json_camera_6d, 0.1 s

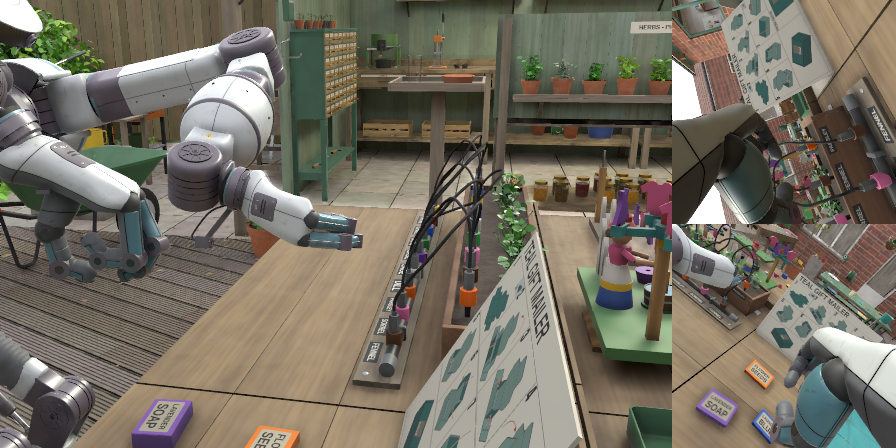R -252 65 731, 2 96 28, 100 0 -6, 10, tips 24 37 133, 26 80 135, 8 54 93. L 24 13 1011, 86 16 49, -44 -25 86, 22, tips 24 -29 133, 25 -87 135, 8 -55 93. Base. Camera 499, -1 -96 -28
{"right": {"position": [-0.252, 0.065, 0.731], "rotation": [0.054, -0.285, 0.957, 0.998, -0.001, -0.057], "gripper": 0.010, "thumb": [0.024, 0.037, 0.133], "index": [0.026, 0.080, 0.135], "middle": [0.008, 0.054, 0.093]}, "left": {"position": [0.024, 0.013, 1.011], "rotation": [-0.260, 0.955, 0.142, -0.444, -0.248, 0.861], "gripper": 0.022, "thumb": [0.024, -0.029, 0.133], "index": [0.025, -0.087, 0.135], "middle": [0.008, -0.055, 0.093]}, "base": [0.000, 0.000, 0.000]}

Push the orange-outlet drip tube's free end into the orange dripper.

{"right": {"position": [-0.251, 0.064, 0.731], "rotation": [0.054, -0.284, 0.957, 0.998, -0.001, -0.057], "gripper": 0.010, "thumb": [0.024, 0.036, 0.133], "index": [0.026, 0.079, 0.135], "middle": [0.008, 0.054, 0.093]}, "left": {"position": [0.003, -0.008, 1.059], "rotation": [-0.367, 0.930, 0.023, -0.532, -0.230, 0.815], "gripper": 0.022, "thumb": [0.024, -0.029, 0.133], "index": [0.025, -0.087, 0.135], "middle": [0.009, -0.054, 0.093]}, "base": [0.000, 0.000, 0.000]}
